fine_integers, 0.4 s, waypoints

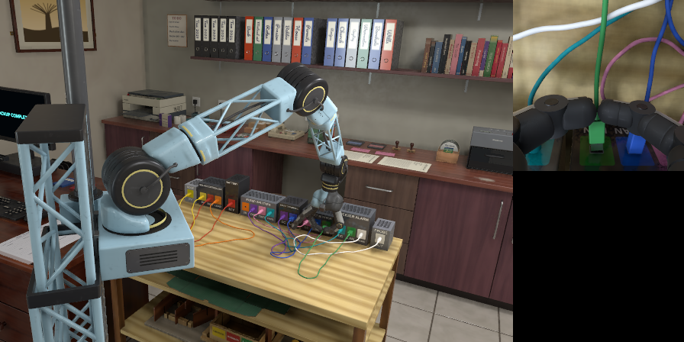R 768 337 845, -4 7 -100, -72 69 7, 0, tips 0 -14 158, 30 107 170, 0 9 160, -30 107 170. Base. Camera -5 -985 1565, 33 89 -31, 94 -34 4
76750,33705,84475,12178,-28825,-1174,23,0,-1409,15765,3034,10671,16988,0,944,16038,-3034,10712,16975,0,0,0

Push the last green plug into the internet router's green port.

76985,33942,84228,12085,-28945,-1249,46,0,-1147,15661,3034,10678,16975,0,538,15828,-3034,10722,16966,25,0,-6
